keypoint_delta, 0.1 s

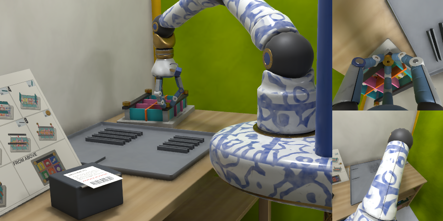R -14 403 1778, 0 100 0, -100 0 5, 22, tips 0 -18 146, 18 9 146, -16 10 147. Base. Camera 1286, -1 24 97, 100 4 0

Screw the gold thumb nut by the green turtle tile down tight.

R499499501482500489519500511t500509496i488496495m510491494 B500500500
